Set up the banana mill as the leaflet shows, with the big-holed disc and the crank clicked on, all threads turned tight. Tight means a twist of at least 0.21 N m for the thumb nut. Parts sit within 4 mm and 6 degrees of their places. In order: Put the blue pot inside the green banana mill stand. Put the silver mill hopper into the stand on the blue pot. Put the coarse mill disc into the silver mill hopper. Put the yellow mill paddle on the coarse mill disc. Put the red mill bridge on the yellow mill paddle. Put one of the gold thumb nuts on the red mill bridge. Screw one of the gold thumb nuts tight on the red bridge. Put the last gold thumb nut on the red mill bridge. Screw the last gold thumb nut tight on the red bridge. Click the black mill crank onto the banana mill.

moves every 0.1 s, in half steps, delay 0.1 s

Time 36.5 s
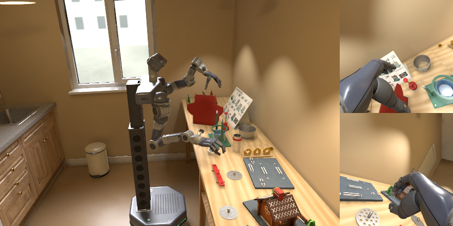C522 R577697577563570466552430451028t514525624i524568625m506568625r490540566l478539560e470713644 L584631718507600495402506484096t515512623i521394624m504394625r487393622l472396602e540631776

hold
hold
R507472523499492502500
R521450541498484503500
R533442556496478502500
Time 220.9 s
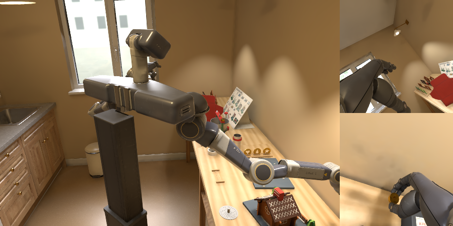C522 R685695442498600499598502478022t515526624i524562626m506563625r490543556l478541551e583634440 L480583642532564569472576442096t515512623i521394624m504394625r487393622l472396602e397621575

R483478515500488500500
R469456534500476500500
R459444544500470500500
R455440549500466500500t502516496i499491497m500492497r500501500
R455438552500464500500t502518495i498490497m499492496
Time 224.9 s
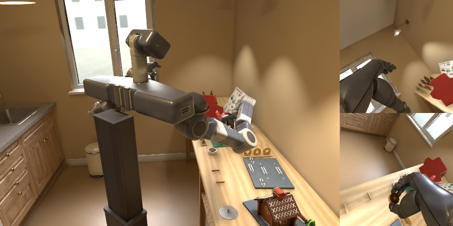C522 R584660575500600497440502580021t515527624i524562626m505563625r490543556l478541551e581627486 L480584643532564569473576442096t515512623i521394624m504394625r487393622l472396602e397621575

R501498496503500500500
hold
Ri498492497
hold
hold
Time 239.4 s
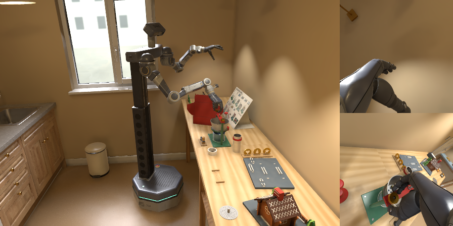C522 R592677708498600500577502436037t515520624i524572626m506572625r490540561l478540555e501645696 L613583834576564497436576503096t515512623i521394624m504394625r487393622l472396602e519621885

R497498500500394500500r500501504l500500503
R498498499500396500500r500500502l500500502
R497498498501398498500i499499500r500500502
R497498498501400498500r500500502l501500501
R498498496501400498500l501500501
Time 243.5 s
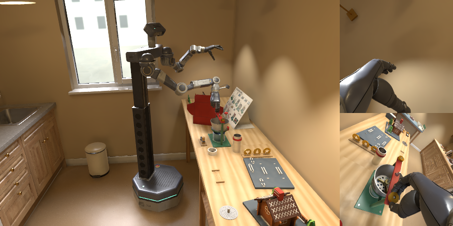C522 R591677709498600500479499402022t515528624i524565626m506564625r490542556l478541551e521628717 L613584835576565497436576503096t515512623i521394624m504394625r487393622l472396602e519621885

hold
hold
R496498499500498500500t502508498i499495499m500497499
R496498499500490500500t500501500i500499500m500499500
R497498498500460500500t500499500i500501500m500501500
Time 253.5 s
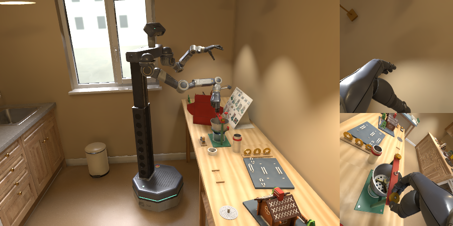C522 R592677708498600500478499402021t515529624i523564625m506566625r490543556l478542551e522627717 L613583835576564497436576503096t515512623i521394624m504394625r487393622l472396602e518621885

R496498499501462498500t500499500i500501500m500501500
R496498499501432498500t500498500i500502500m500502500
R494498498500414500500t499497500i500504500m500503500e444554432
R494498498500402500500t499495500i500504500m500504500r500500501
R494500498500396500500t499495500i500504500r500499502l500499501
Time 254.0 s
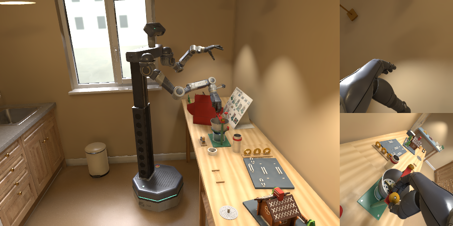C522 R592677709498600500541501409029t515525624i524568625m506570625r490542556l478542551e510639702 L613583835576564497436576503096t515512623i521394624m504394625r487393622l472396602e519621885

R496500499501394498500r500498506l501498505
R496498499501394498500t500499501r500499504l500499504e437524441
R497498498500394500500i500501501r501498504l500500504
R497498498498398499500r500500505l501499504
R500498497501402498500i500501500l501499504
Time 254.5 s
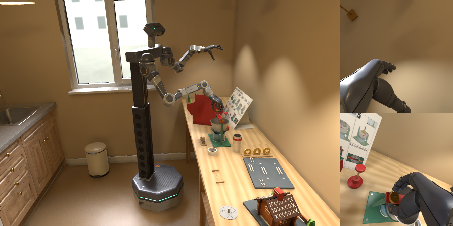C522 R591678709498600499599502484035t515522625i524572626m506572626r490540562l478540557e495645688 L613583835576564497436576503096t515512623i521394624m504394625r487393622l472396602e519621885

R500500497501404498500
R498498496501404498500r500500502
R498498496502404501500
R498498496500402503500
R500498500502406501500
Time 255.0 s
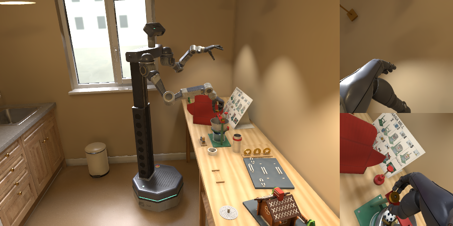C522 R591678708497600499572503569035t515522625i524572625m506572626r490540566l479539559e500636681 L613583834576564497436576503096t515512623i521394624m504394625r487393622l472396602e519621885

R499496502501440498500
R499496502501478498500
hold
hold
hold
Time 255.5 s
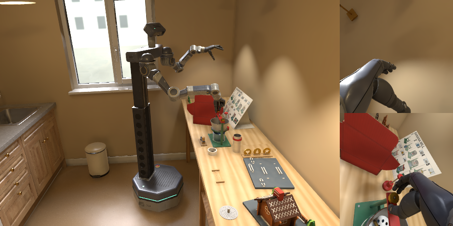C522 R592677709498600500551501586035t515522625i524572625m506572626r490540566l479539559e506631683 L613583835576564497436576503096t515512623i521394624m504394625r487393622l472396602e518621885

hold
R497498498500502500500t500507500i500496500m500495500
R497498500500504500500
R496498499500504500500i500496500m500494499
R496498499501504498500t500501499i500496500m500494499
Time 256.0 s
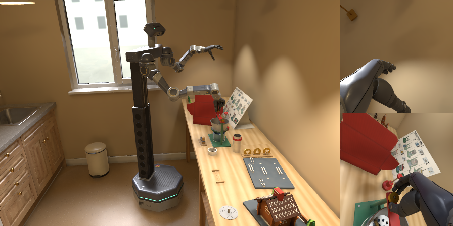C522 R592677708498600500553501585026t515527625i524568625m506567625r490540566l479539559e505632683 L613583835576565497436576503096t515512623i521394624m504394625r487393622l472396602e519621885

R497500500501504498500i500496500m500495500
R497500500500510500500i500496500m500501500
R496500499499544502500i499500500m500499500e470520487
R494500498500580500500t502510498i499498499m500496498r500500499l500500499e449546494
R494498498501596498500t502516496i499495498m500492497r500500497l501500497e449558517
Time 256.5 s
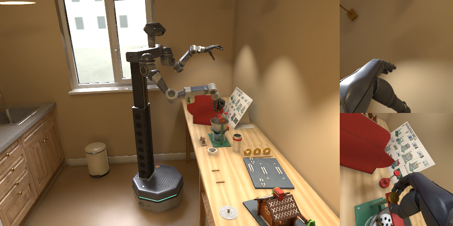C522 R592678708497600500572502569025t514526624i524566625m506566626r490540566l479539559e502634681 L613584835576565497436576503096t515512623i521394624m504394625r487393622l472396602e518621885

R497496498500600500500t502517496i499492498m499490497
R497498498500600500500t502518495i499491498m499489496r500500497
R498498499498600499500i499490497m499488495r500500497l501500498
R498498496500602500500l500500498
R498498496500604500500i499491497r500500497l500500498
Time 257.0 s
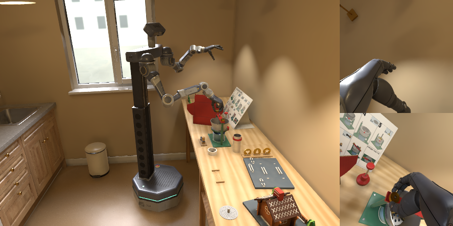C522 R592678709498600501596502474021t515529624i524565625m506565625r490540561l479539555e495647691 L613583835576564497436576503096t515512623i521394624m504394625r487393622l472396602e519621885

R498496496499606502500t501517495i499492498r500500497l500500498e556484545
R497496498499606502500t500512497i499495499m500492497l500501498
R497496498498606499500r500501497l500501498
R497496498500606500500l500501498
R495496496500598500500
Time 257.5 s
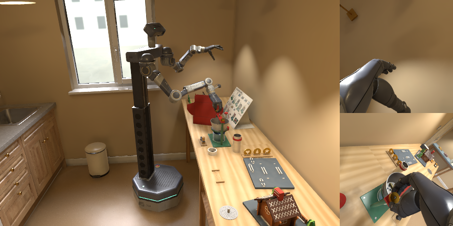C522 R592677708498600501530501405022t515528624i524564625m507565625r490541557l479540552e511640706 L613584835576565497436576503096t515512623i521394624m504394625r487393622l472396602e519621885

R495496496499590502500
R495496496499576502500r499501499l500501499
R494496498500542500500
hold
Rr500502499
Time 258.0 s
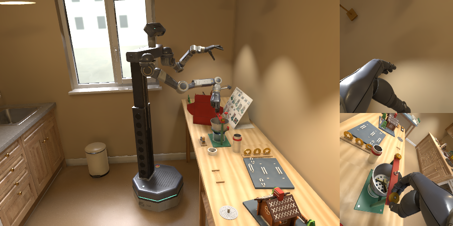C522 R592677708498600500478500403022t515528624i524564625m507565625r490541556l478542551e522628717 L613584835576565497436576503096t515512623i521394624m504394625r487393622l472396602e519621885

hold
Rt500509498i499497499m500495498r500501500
R494496498500498500500t500502500i500499500m500499500r500499500
R495498496500486500500t500499500i500501500m500501500e495504486
R495498496498454499500t500498500i500502500m500502500r500499500
R496498499500424500500t500497500i500504500m500504500
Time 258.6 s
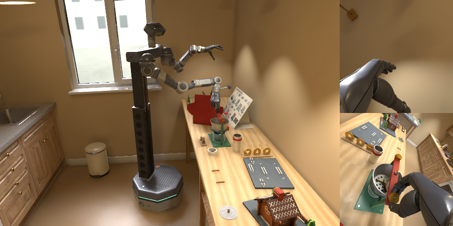C522 R592677708498600500487500401025t515526625i524565625m507566626r490542556l478542551e519632713 L613583835576565497436576503096t515512623i521394624m504394625r487393622l472396602e518621885

R494500498500406500500t499496500i500506500m500506500r500499501l500500501
R497500498501398498500r500499502l501498503e434552432
R497500500501396498500r500499506l501498505
R497500500500394500500t500499500r500499504l500499503
R497500500500394500500l500500502
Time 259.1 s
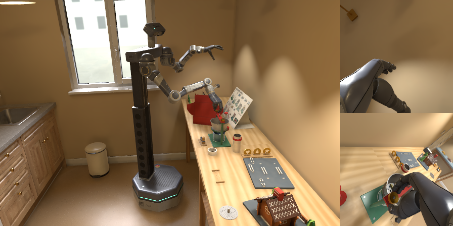C522 R591678708498600500570502429035t515522625i524571625m507572626r490540560l479540554e501645696 L613583834576564497436576503096t515512623i521394624m504394625r487393622l472396602e519621885

R497498500501396498500r500501504l500500503e453508449
R498498499501396498500r500501504l500500503
R498498496501398498500r500500504
R498498496501400498500l501500502
R500498497500400500500
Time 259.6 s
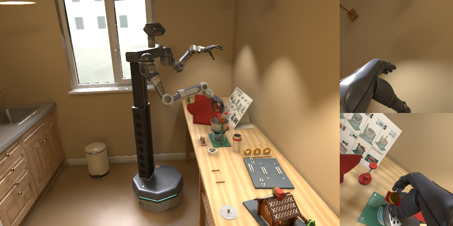C522 R591678709498600500598502519035t515521625i524571625m507572626r490540565l478540558e494644685 L613583835576564497436576503096t515512623i521394624m504394625r487393622l472396602e519621885

R500498497502400501500
R498498499502398501500
R499496502501422498500
R499494502501462498500
hold
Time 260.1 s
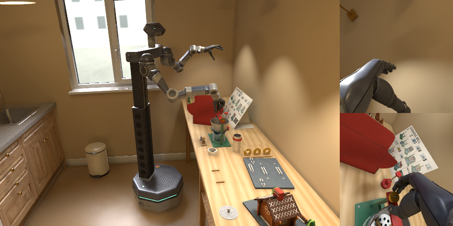C522 R592678708498600500553501585035t515521625i524571625m507572626r490540566l479540559e506632684 L613584834576565497436576503096t515512623i521394624m504394625r487393622l472396602e519621885

hold
hold
hold
R498500499500502500500t500506500i500496500m500495500
R497500500500504500500t500507500i500495500m500494500
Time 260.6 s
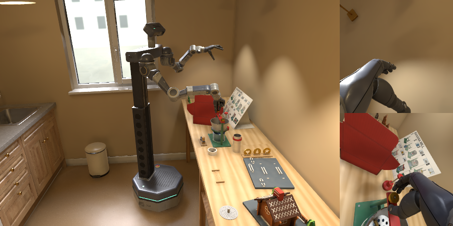C522 R592677708498600500552501585035t515522625i524571625m507572626r490540566l479540559e506632684 L613583835576564497436576503096t515512623i521394624m504394625r487393622l472396602e519621885

Rt500507499i500495500
R496498499501504498500t500506499i500495500m500494499
R496498499501504498500t500501500i500495500m500494500
R496498499500510500500t501503499i500498499m500498499
R497498498499544502500t502511497i499496499m499495498r500500498l500500499
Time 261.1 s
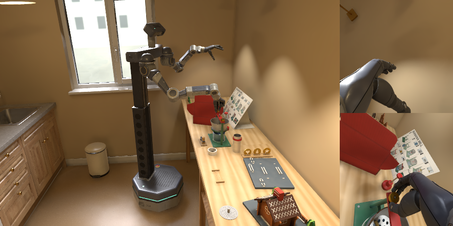C522 R592677709499600500555501583024t514527625i524565626m507565626r490540566l479540559e504634683 L613583835576564497436576503096t515512623i521394624m504394625r487393622l472396602e518621885

R497500498500580500500t503520494i498493497m499492496r500500497l500500497
R496498499501594498500t503521493i498491497m499491496e450544499
R494498501501596498500i498490497r500500497
R496498502500598500500r500500497l501501498
R499498502500598500500t503518494i499489497l501501498
